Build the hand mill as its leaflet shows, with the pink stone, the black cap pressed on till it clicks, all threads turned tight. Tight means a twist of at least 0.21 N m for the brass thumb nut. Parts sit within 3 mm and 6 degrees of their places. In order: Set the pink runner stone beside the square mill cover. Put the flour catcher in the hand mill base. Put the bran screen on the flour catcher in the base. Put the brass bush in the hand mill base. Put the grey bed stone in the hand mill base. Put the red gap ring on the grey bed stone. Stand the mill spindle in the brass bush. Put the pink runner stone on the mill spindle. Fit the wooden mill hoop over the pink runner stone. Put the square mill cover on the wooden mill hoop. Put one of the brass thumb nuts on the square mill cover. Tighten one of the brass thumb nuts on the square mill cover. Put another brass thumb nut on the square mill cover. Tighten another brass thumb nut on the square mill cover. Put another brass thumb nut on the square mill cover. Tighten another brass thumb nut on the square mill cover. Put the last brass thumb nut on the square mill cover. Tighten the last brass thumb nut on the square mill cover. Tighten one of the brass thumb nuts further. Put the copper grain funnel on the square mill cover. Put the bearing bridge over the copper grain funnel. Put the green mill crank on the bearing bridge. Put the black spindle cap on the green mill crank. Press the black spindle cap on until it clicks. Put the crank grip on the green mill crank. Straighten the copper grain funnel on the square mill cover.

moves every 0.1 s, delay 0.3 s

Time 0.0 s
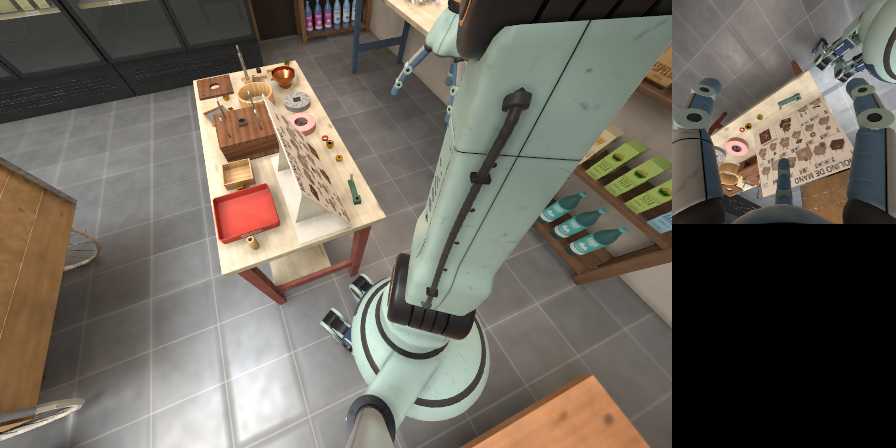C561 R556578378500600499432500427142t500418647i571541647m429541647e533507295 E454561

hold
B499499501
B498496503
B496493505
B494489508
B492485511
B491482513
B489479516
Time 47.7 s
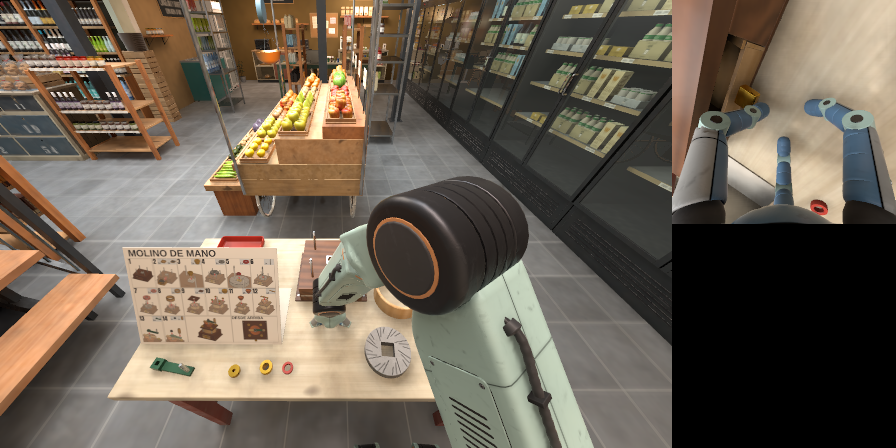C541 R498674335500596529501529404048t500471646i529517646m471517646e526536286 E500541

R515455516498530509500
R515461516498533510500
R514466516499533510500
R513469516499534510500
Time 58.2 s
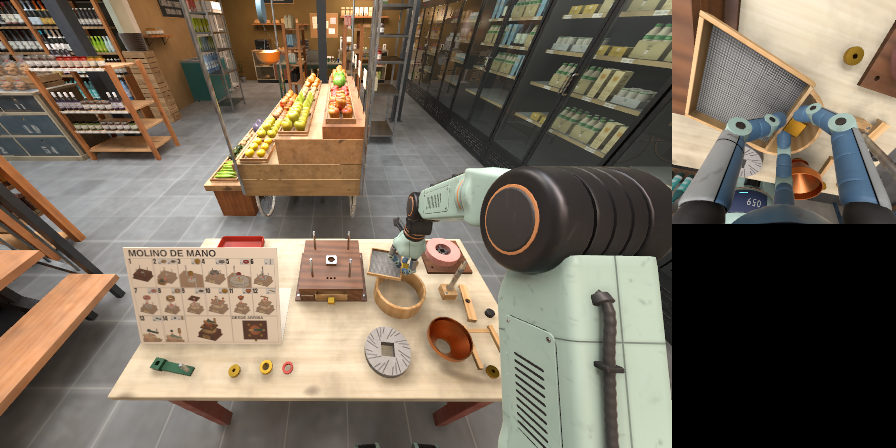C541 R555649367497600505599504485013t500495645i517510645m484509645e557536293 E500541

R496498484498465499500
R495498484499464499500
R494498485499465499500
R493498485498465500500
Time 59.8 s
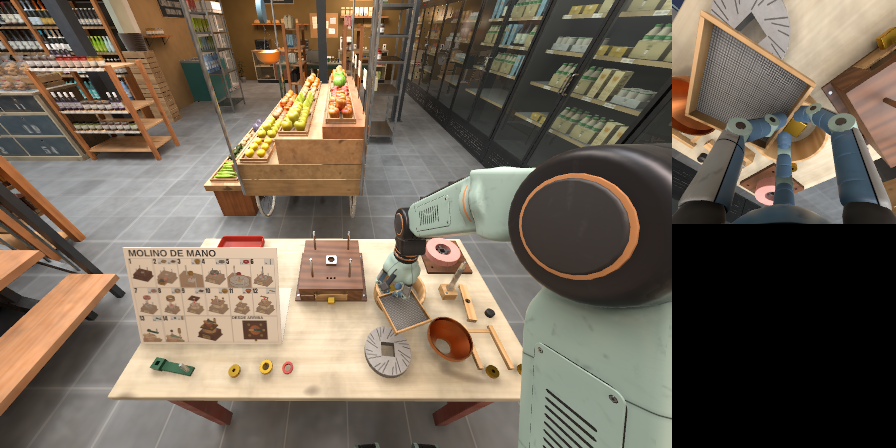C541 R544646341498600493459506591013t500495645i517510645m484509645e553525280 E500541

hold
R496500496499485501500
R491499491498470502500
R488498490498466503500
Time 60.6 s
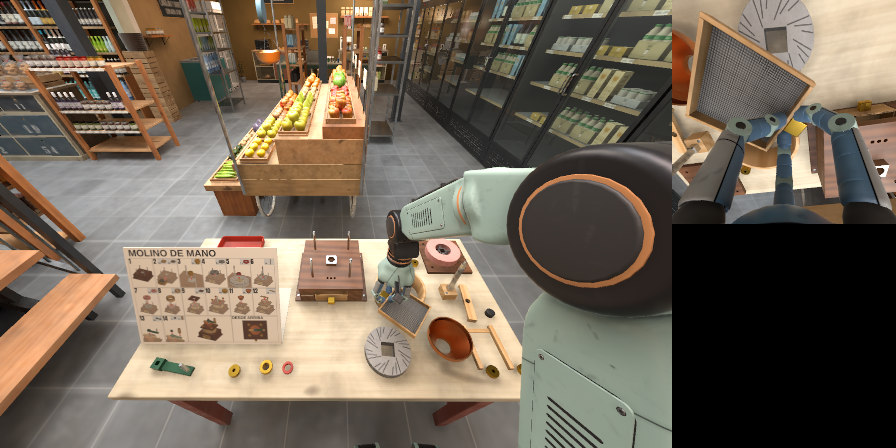C541 R539645336498599489418505557013t500495645i517510645m484510645e551525279 E500541

R485498491498465504500
R484498491499465505500
R483499492499465505500
R482498493498466505500
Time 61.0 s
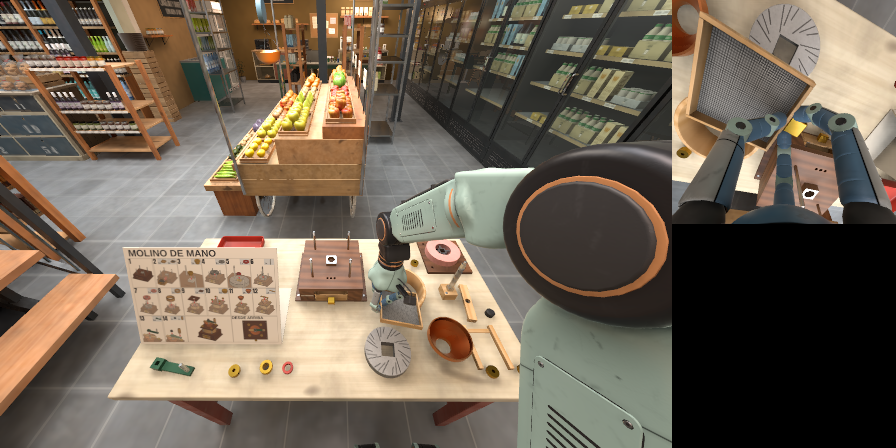C541 R533644332499599486400500507013t500495645i517510645m484510645e549524277 E500541

R481498493498466505500
R480498493498465506500
R479499493498466506500
R476499493498466507500
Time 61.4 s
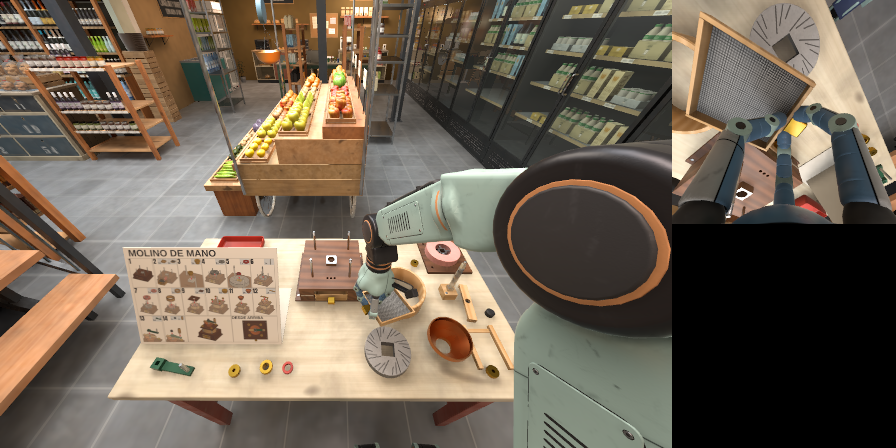C541 R525644328499599483411492455013t500495645i517510645m484510645e547524277 E500541

R474499494498465507500t500523484i461482468m539482467
R471500494499465507500
R469504494499467507500
R468516496498471507500
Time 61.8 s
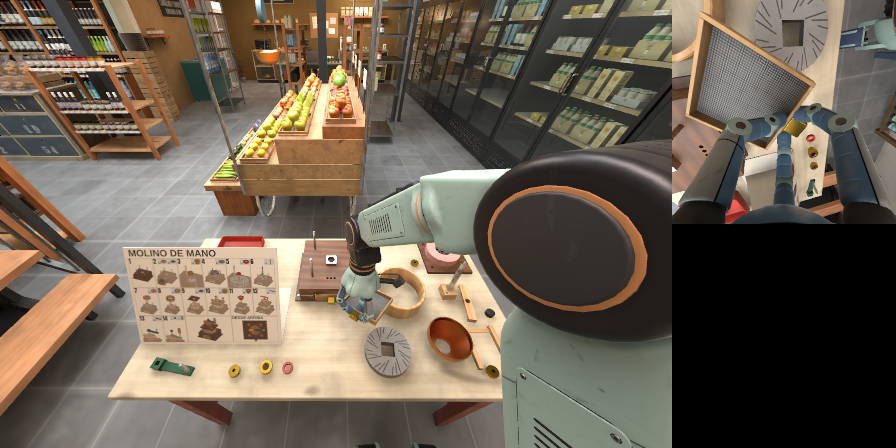C541 R515643325499598480447483417013t500495645i517510645m484510645e543524277 E500541

R470527497498476506500
R480529499499485504500
R491524499500494502500t500522485
R498514499
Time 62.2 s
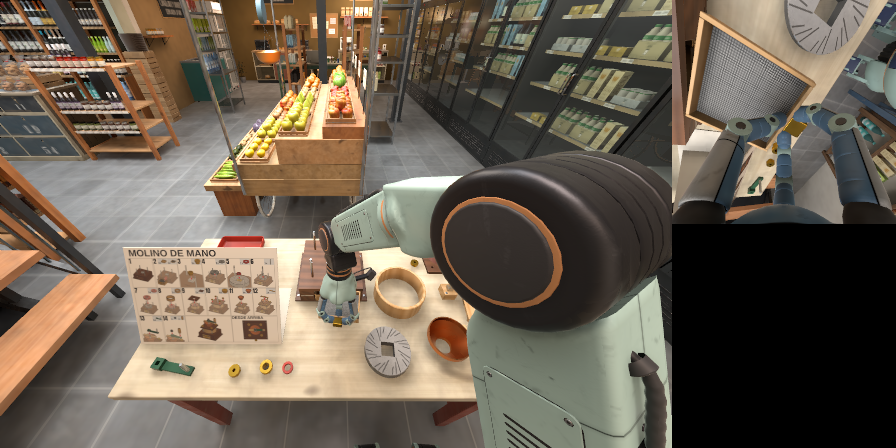C541 R502648322500597477493477403013t500495645i517510645m484510645e537528280 E500541

hold
R500500500501500500500
hold
hold
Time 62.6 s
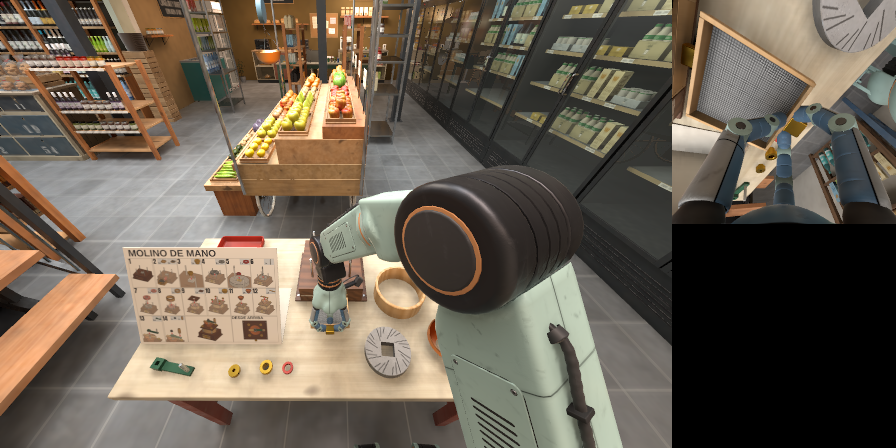C541 R498656322500597476503477403013t500495645i517510645m484510645e532533285 E500541

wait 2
R500501505
R499502510500501500500
R499502511
R500501509500501499500t500521486
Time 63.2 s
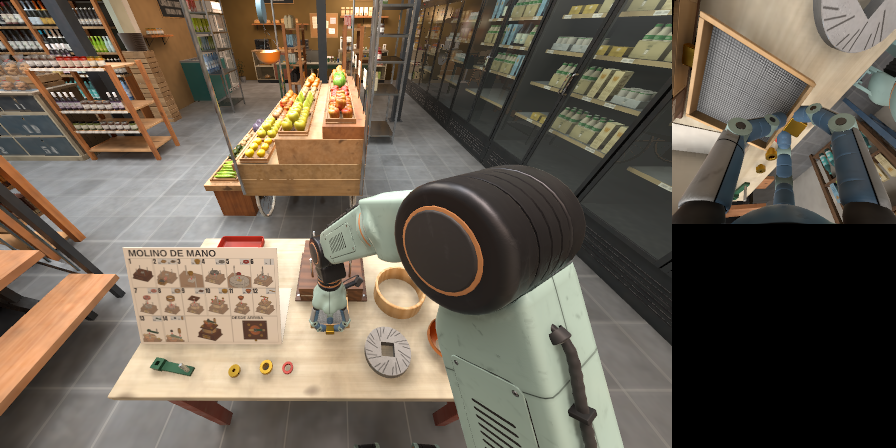C541 R498656322500597477503477403013t500495645i517510645m484510645e532533285 E500541

R500500505
R500500502500500500500
R500500500
hold
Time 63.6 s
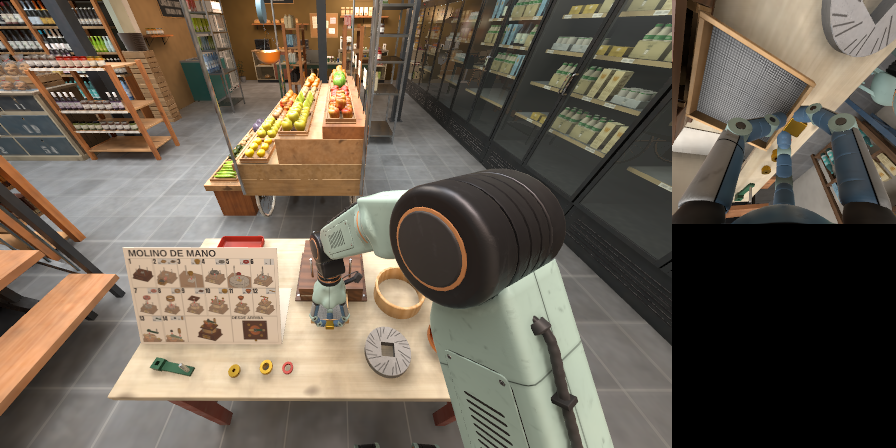C541 R498657326500597477502477403013t500495645i517510645m484510645e531535288 E500541

hold
R500500502
R500500503
R500499503
R499498502501500501500i461483467m540483466
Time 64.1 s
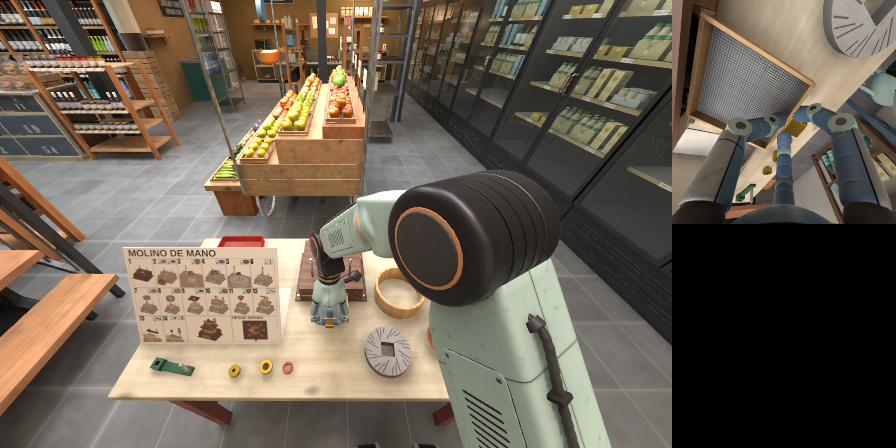C541 R498657326500597477502477403013t500495645i517510645m484510645e531535288 E500541

R500498501
R500497501
R500497500501500500500t500520487
R500499499502500499500
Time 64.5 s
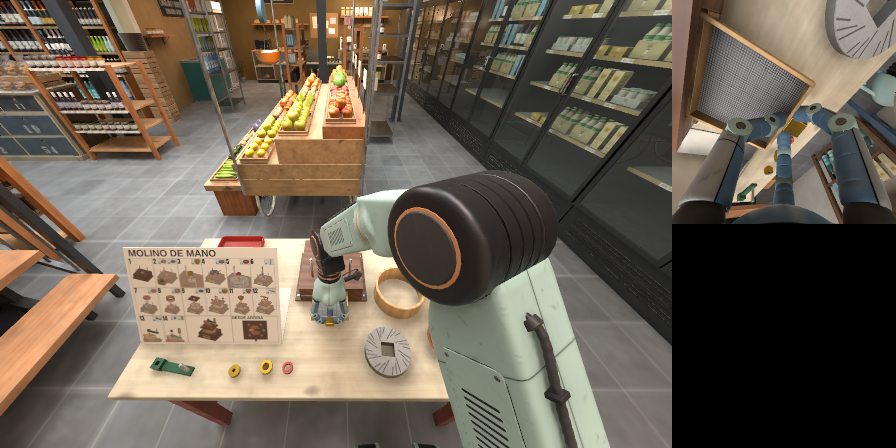C541 R498657328500597477502477403013t500495645i517510645m484510645e531536288 E500541

R500503498505500499500
R500507498508500500500
R500509499511500500500
R500510500512500500500
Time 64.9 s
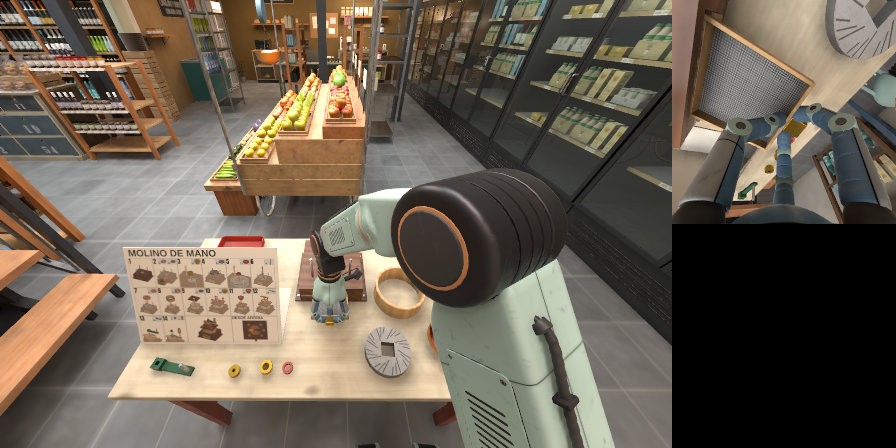C541 R498656328500598479502479402013t500495645i517510645m484510645e532535287 E500541

R500511501512500500500
R500511502511500500500
R500507502
R500502501502500500500
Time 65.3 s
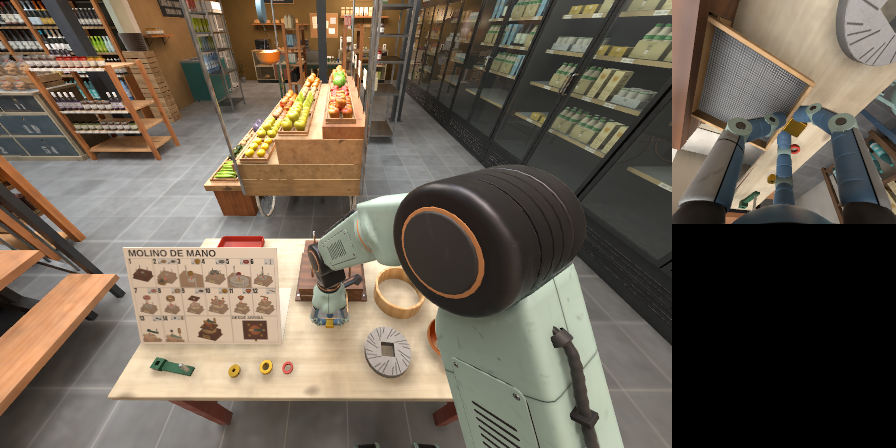C541 R498660328500600493502493400013t500495645i517510645m484510645e532532284 E500541

R500500500
hold
R500500500501500500500
R500502505503501500500
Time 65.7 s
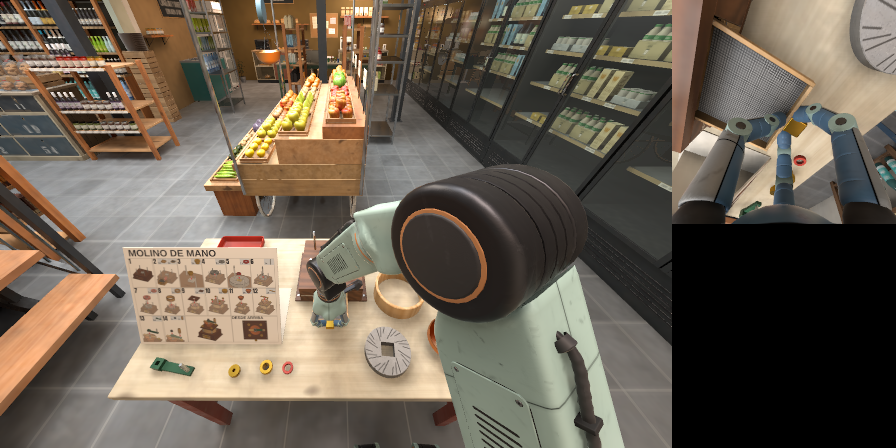C541 R498663329500600503502503400013t500495645i517510645m484510645e531532284 E500541

R500503510505501500500
R500502515504500500500
R501501519t500519488i460484467
R501501519
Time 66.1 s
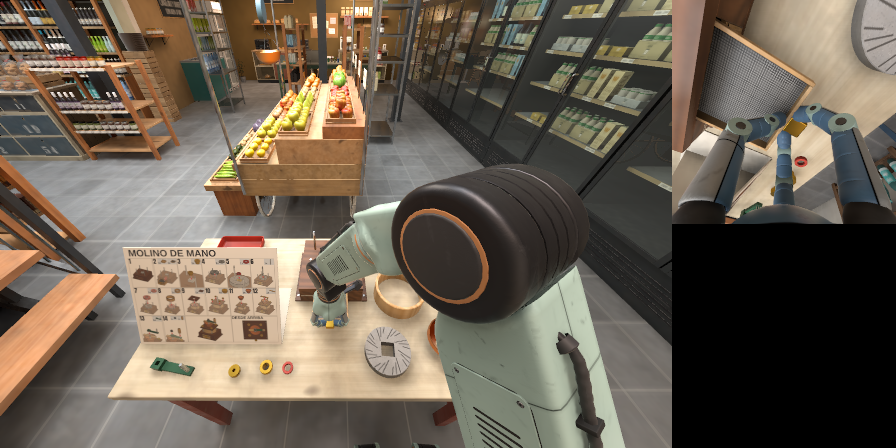C541 R498663329500600505501505400013t500495645i517510645m484510645e531532284 E500541

R500501516501500500500
R500500509
hold
hold
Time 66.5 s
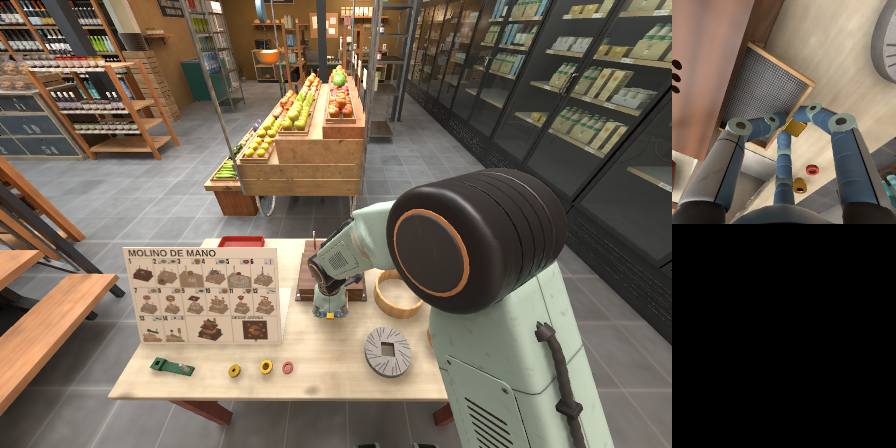C541 R498664337500600508501508400013t500495645i517510645m484510645e530534286 E500541

hold
Rt500514491i467487477m533486476
Rt500505497i487495494m513495494
Rt500499500i501500500m499500500
Rt500497500i502502500m498502500
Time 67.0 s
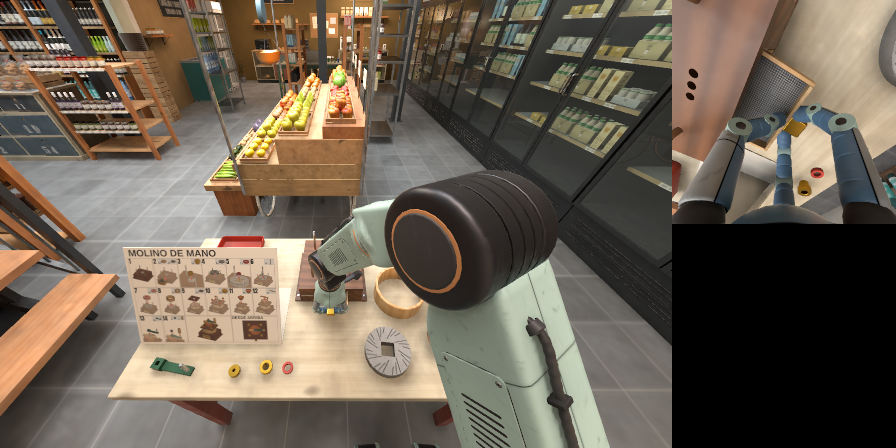C541 R498664339500600509501509400013t500495645i517510645m484510645e530535287 E500541

Rt500496500i504503500m496503500
Rt500483500i507505500m493505500
Ri508505501m492505501
Rt500489501i503502501m497502501
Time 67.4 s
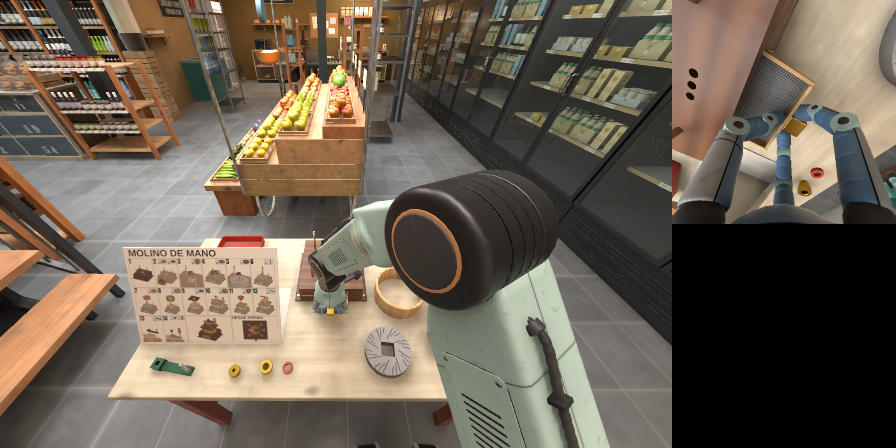C541 R498664339500600509501509400019t500492646i519511646m481511646e530535287 E500541

Ri498498501m502498501
Ri495497500m505497500
hold
hold
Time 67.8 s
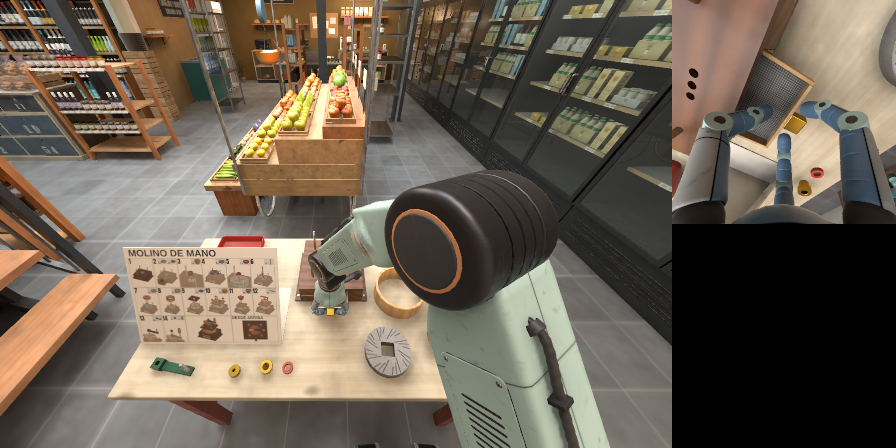C541 R498664339500600509501509400039t500476646i526515647m475515647e530535287 E500541

hold
R500491498
R500484493502500500500
R500490477508500499500
R500501463513500499500
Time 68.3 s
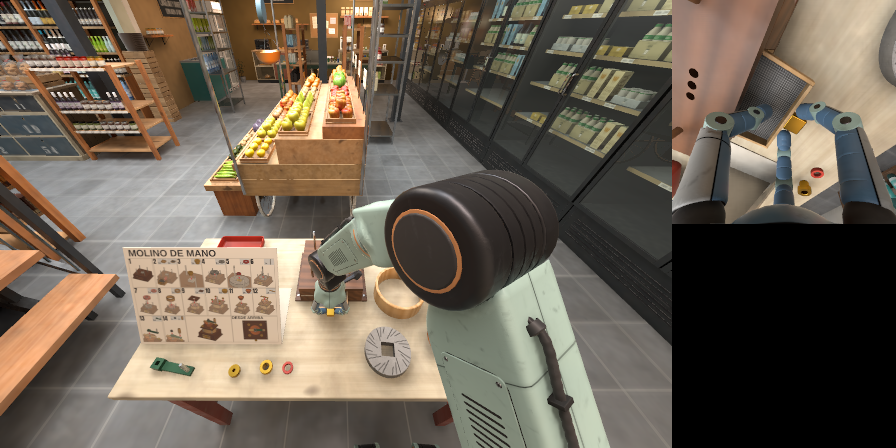C541 R498664339500600509501509400032t500476647i521512646m479512647e530535287 E500541

R499509463512500500500
R499514472509500500500
R499514489506500500500
R499511505
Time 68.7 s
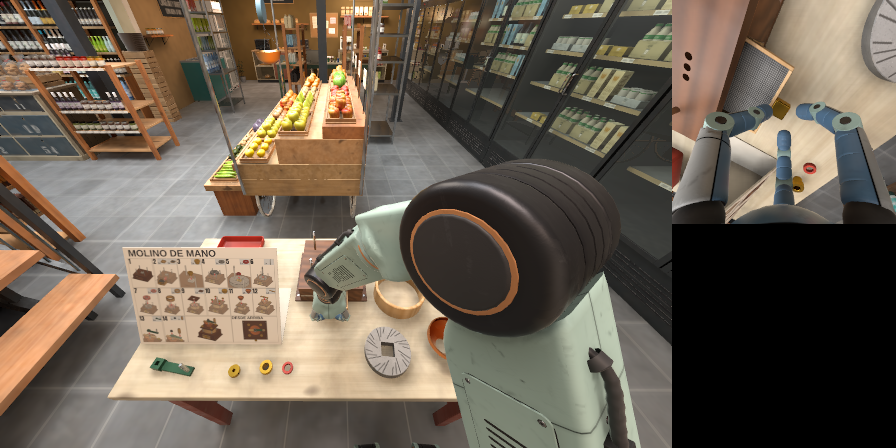C541 R498661330500598520501520402032t500476647i521512646m479512647e532529279 E500541

R501507517
R501503524
R500500525t500499500
R500500523
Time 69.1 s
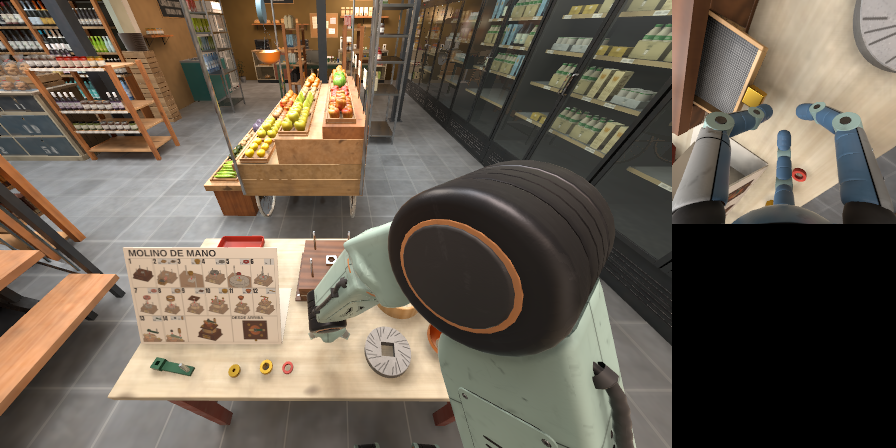C541 R498666325500596529502529404032t500476647i521512646m479512647e529529279 E500541

R500500518
R501500512
R500499507
hold
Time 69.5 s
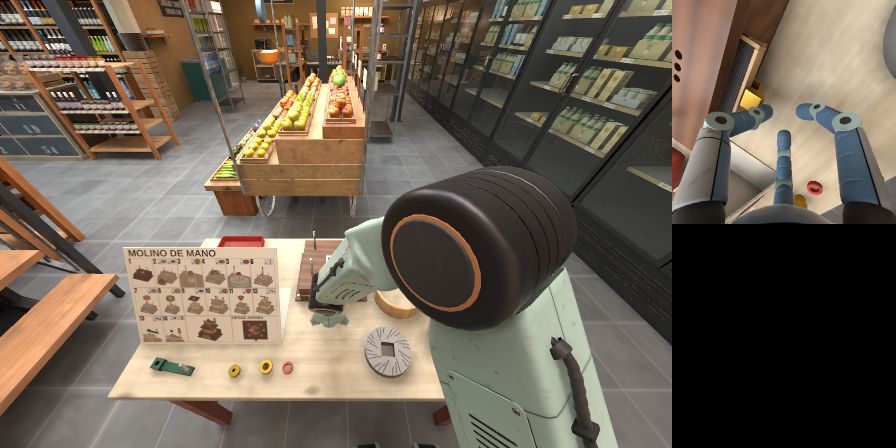C541 R497667335500596529501529404032t500477646i521512646m479512647e529532283 E500541

hold
R500497488t500496500i503502500m496502500
R498493477t500489500i509505500m490505500
R489487474498503501500
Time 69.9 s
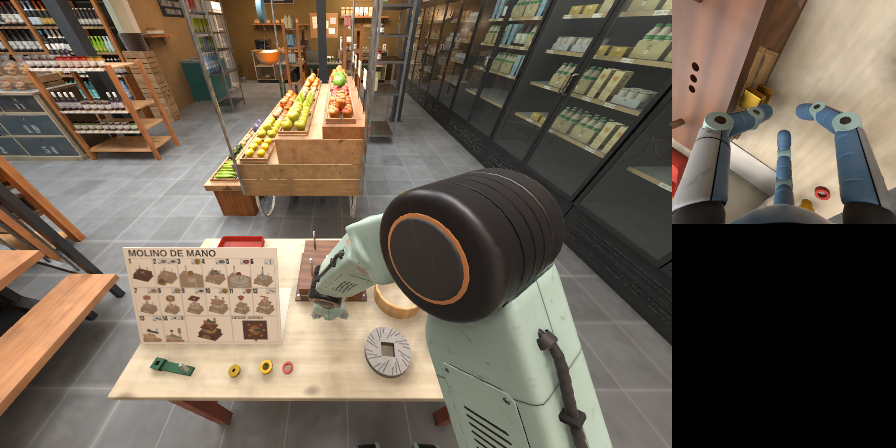C541 R498667338500596529501529404032t500476646i521512646m479512647e529533284 E500541

R479483475496507502500t500493500
R471489476495511503500m497502500
R468498477494514504500
R467502478493515504500
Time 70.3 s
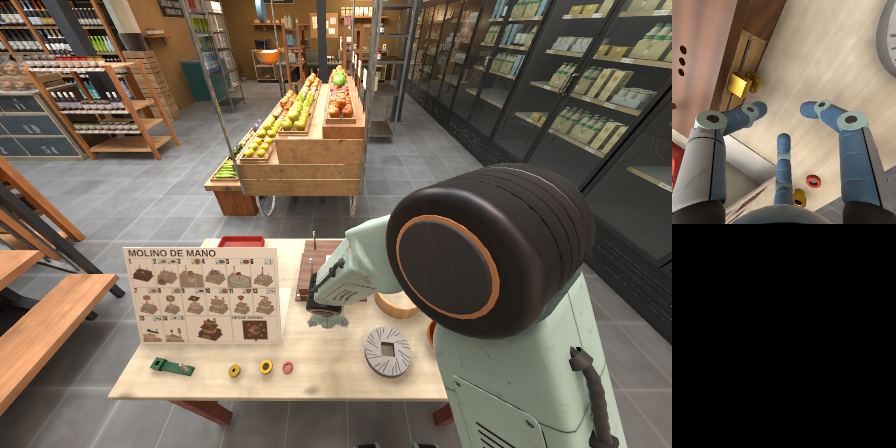C541 R496663331500596529499529404048t500468646i527516646m472516647e529530280 E500541

R470501480492515503500
R471501481492516503500
R472502482493516503500
R472501482493515503500
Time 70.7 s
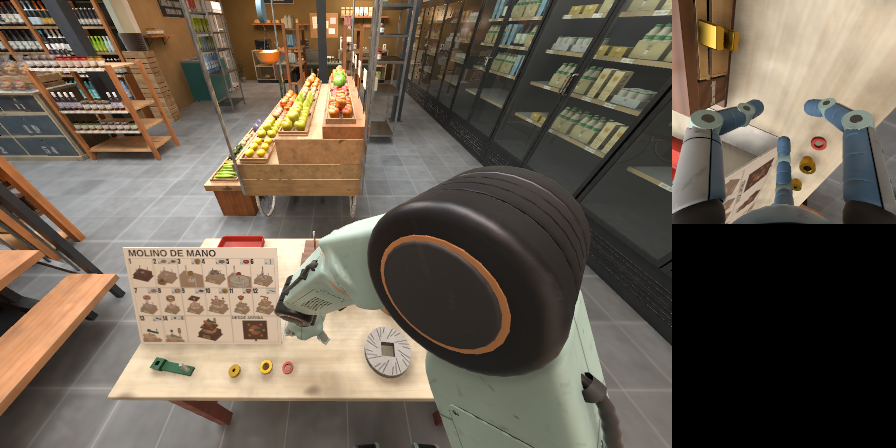C541 R483661320500598521480520404054t500465646i530517646m470517647e524529276 E500541

R471501481493515502500
R469502480493515502500
R469502479493514501500
R474502482495510501500
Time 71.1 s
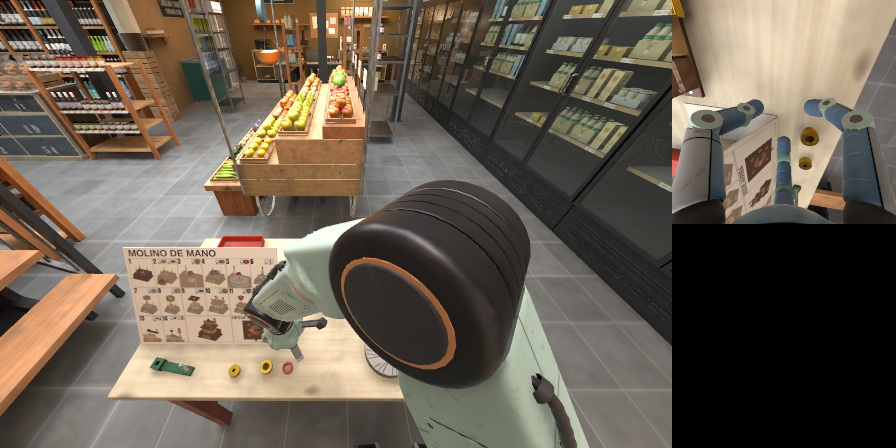C541 R470661311500599510456509410054t500465646i530517646m470517647e518532275 E500541

R480502486497506501500
R489501493498503500500
R497500498499501500500
hold
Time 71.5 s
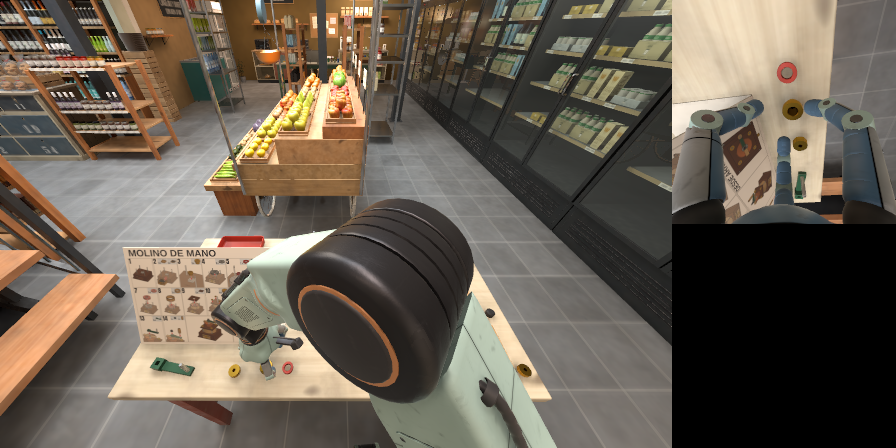C541 R458662302500600501439501421054t500465646i530517646m470517647e511536274 E500541

hold
R500500500
hold
hold
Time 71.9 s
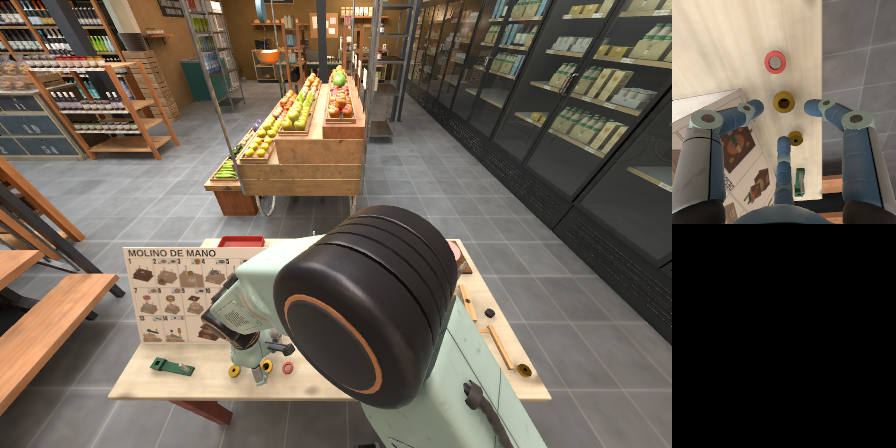C541 R455662300500600500437500422054t500465646i530517646m470517647e509536274 E500541

R500508500t500505500i496498500m505497500
R500516500
R500520500t500505500i496498500
R501520500t500504499i495497498m505497498
R501516500t500511496i485491494m515492494
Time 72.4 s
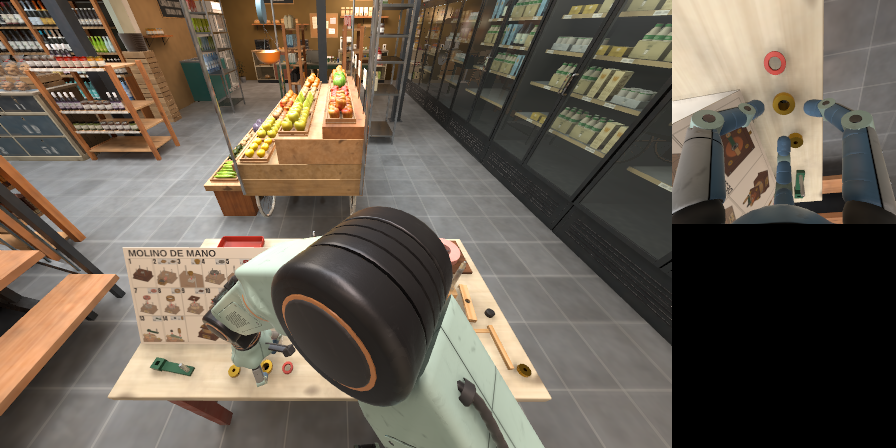C541 R455665300500600500437500422050t500468646i529516646m471516647e508537274 E500541

R500512500t500504499i495497499m505497499
Rt500508498i491495497m510494497
R500502500t500494503i508505504m492505504
Rt500494502i508505503m491505503
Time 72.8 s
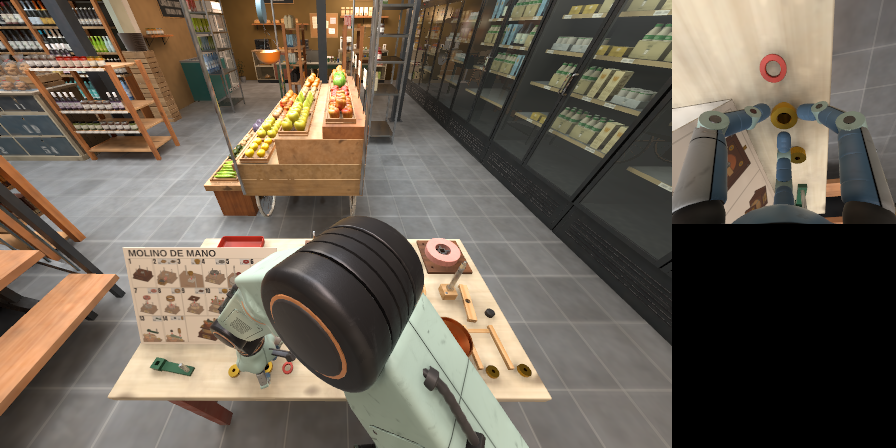C541 R455672300500600500437500422029t500476644i519511643m481511644e505541277 E500541

Rt500492502i510506504m489506503
R500501500t500497501i504502501m495503501
Ri500500501m500501500
Rt500505500i494497500m510495500
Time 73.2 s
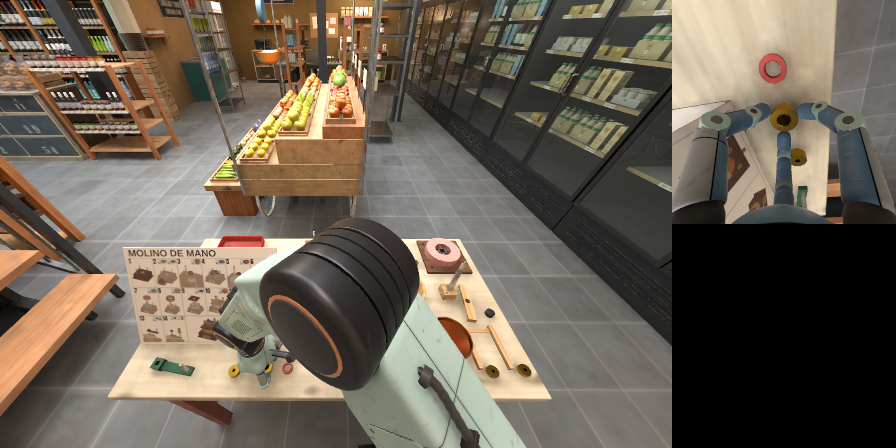C541 R455673300500600500437500422039t500473646i524514646m476514647e504542277 E500541

Rt500506500
Rt500506499i494496499m505497499
Rt500506500i494497499m504497499
Rt500506498i492495497m508495497
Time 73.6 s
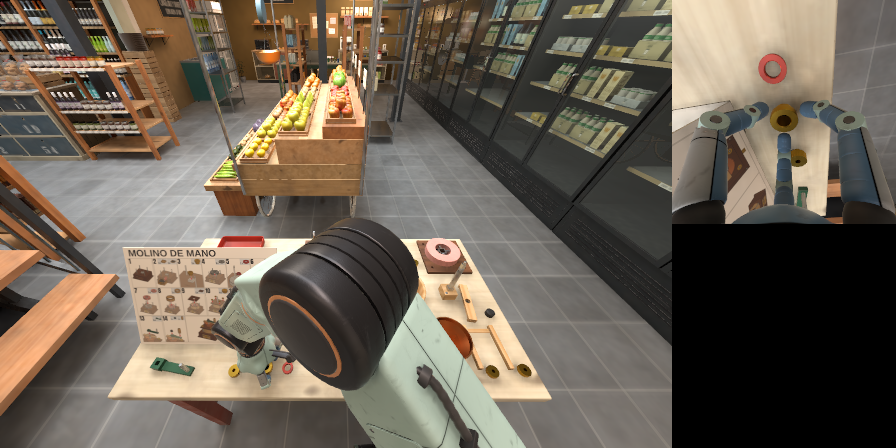C541 R455674300500600500437500422039t500473647i524514647m477514647e504542277 E500541

Rt500513494i483490491m518489491
Rt500520489i474485484m527484483
Rt500517492i478487487m522487487
Ri479488488
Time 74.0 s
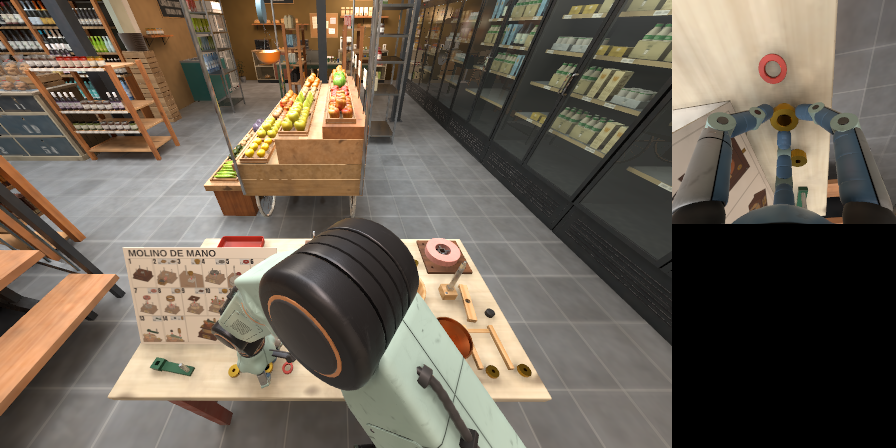C541 R455674300500600500437500422029t500477647i520512647m482511647e504542277 E500541

hold
Ri478488488
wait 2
R501487501
R502473504
R506462511
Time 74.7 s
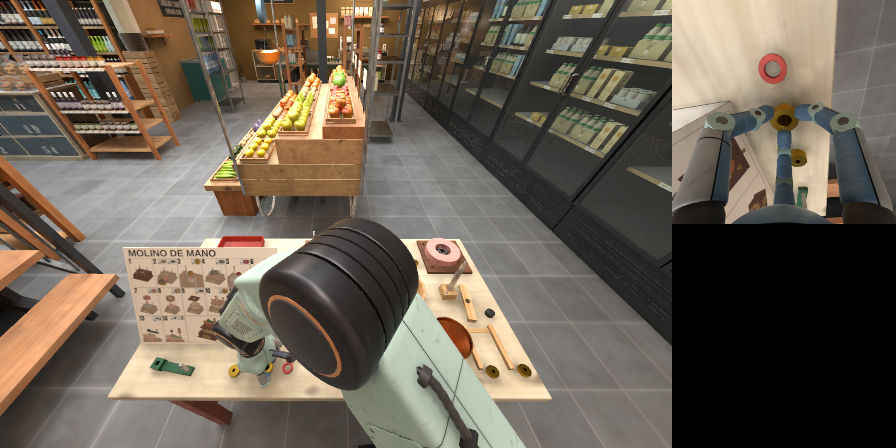C541 R455674300500600500437500422027t500478646i519511646m483511646e504542277 E500541

R511456519500499500500t500517492i477487487m522486486
R515455526t500519490i474486484m525485483
R517457530500499500500t500521489i472484482m528483481
R517458532500498500500t500523488i470483480m529483480
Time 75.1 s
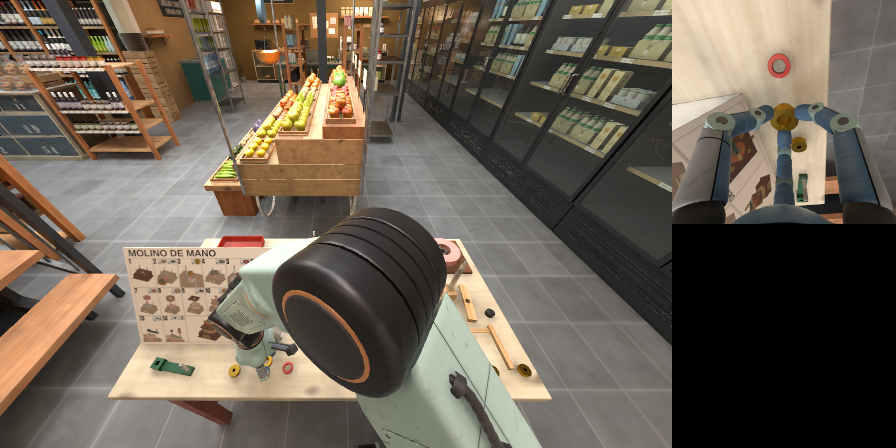C541 R456663303500600500437500422027t500478646i519511646m483511646e509537275 E500541

R517458532500498500500i470483479m530482479
R518458533500498500500t500523487
R518460532500498499500
R518460533500497499500
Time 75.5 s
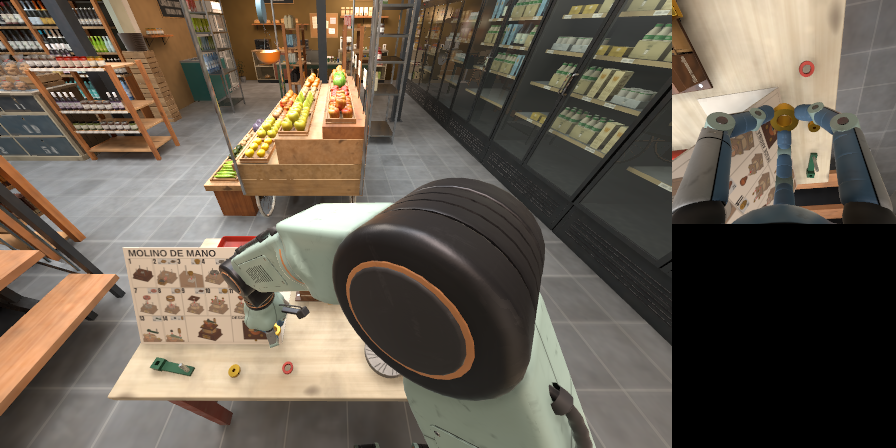C541 R463644315499600500439499421026t500479646i519511646m483510646e520530274 E500541

R519463534500497500500t500524487i469483478m531482477
R521469539500497500500
R523478542500497500500i468482477m532481476
R524490546501497500500
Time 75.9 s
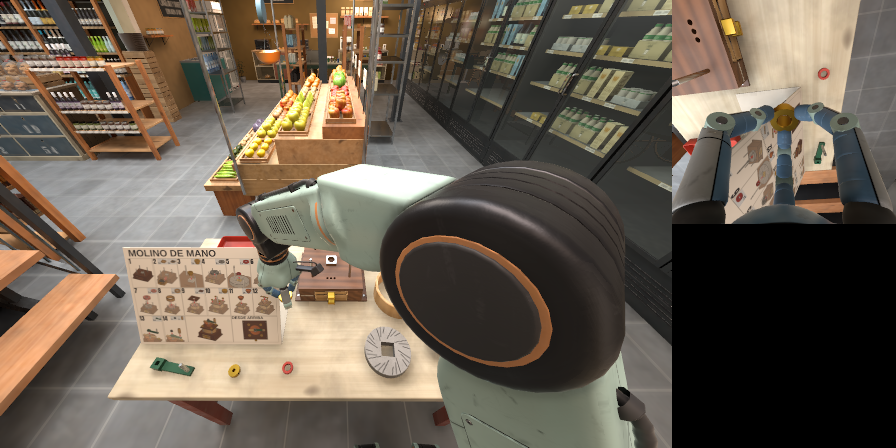C541 R470626330499600500442499419026t500479645i519511646m483510646e527527274 E500541

R525501547501496500500
R525511546
R525519546501497500500
R523525543501497500500
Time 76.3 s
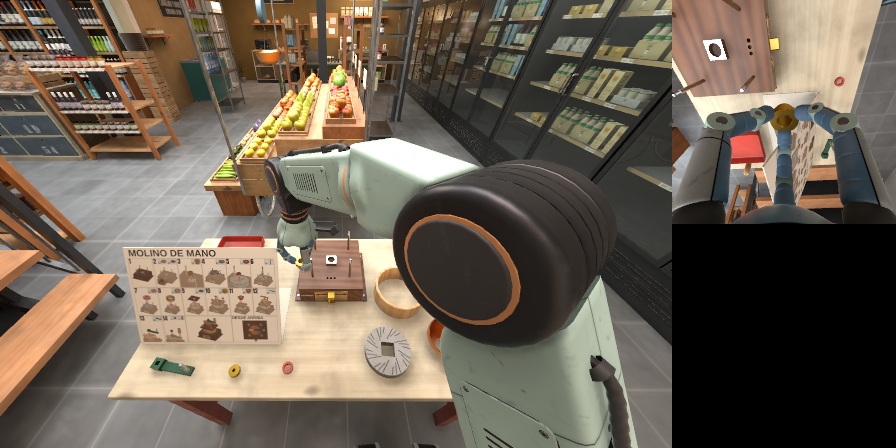C541 R480616348499600499446499416026t500479645i519511646m483511646e530530280 E500541

R521531538501498500500
R517537530
R512540523501499500500
R507535515
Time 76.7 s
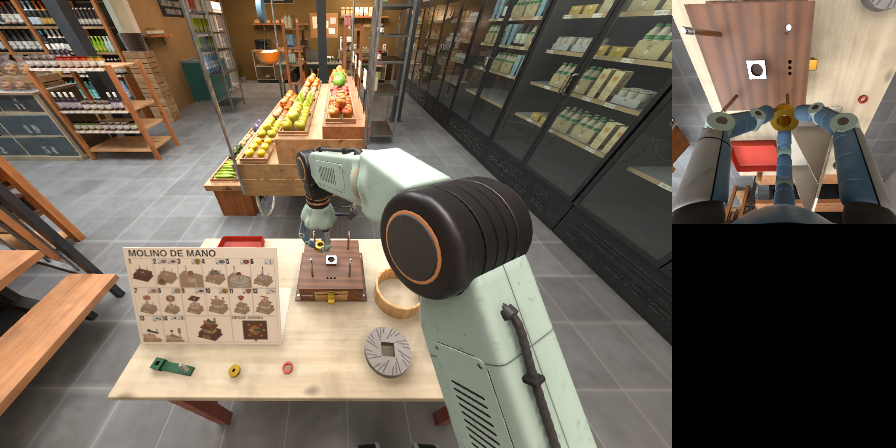C541 R490624368498600499450499413026t500479645i519511646m483511646e530541293 E500541

R505526509
R502514504
hold
hold
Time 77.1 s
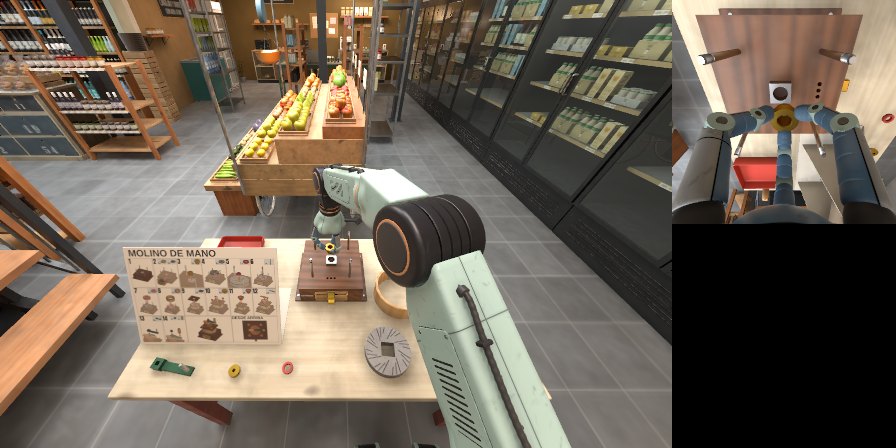C541 R496640379498600499451499413026t500479645i519511646m483511646e530552302 E500541

hold
hold
hold
hold
